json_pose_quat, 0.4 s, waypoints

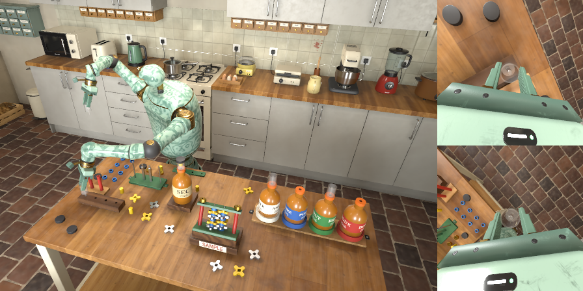R 490 -255 329, 39 3 -92, 9 -100 1, 37. L 715 194 103, 38 -4 -93, -10 -99 0, 36. Base. Camera 920 1512 1106, -54 -64 -54, -77 63 2
{"right": {"position": [0.490, -0.255, 0.329], "rotation": [0.005, -0.979, -0.045, -0.199], "gripper": 0.037}, "left": {"position": [0.715, 0.194, 0.103], "rotation": [0.011, 0.980, -0.051, 0.193], "gripper": 0.036}, "base": [0.000, 0.000, 0.000]}

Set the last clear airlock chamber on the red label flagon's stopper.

{"right": {"position": [0.530, -0.224, 0.374], "rotation": [0.021, -0.970, -0.138, -0.197], "gripper": 0.027}, "left": {"position": [0.717, 0.195, 0.169], "rotation": [0.011, 0.980, -0.050, 0.193], "gripper": 0.026}}
